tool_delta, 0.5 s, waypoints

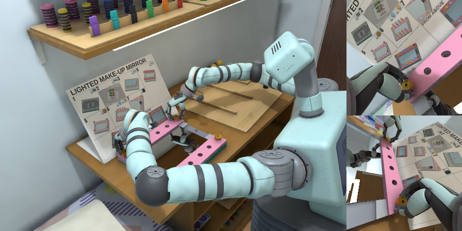R -20 705 1032, 1 100 0, -100 1 -1, 21, tips 13 23 104, 18 56 105, 3 57 105. L -209 706 819, -1 100 -1, 79 0 -62, 21, tips 13 -23 104, 18 -57 105, 3 -56 105. Base. Camera 754, -3 56 83, 100 5 0

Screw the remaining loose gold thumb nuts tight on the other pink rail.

R500500500500501607486t501512497i499490497m501494498 L501499500501501605486t500485496i500512496m500502499 B500500500
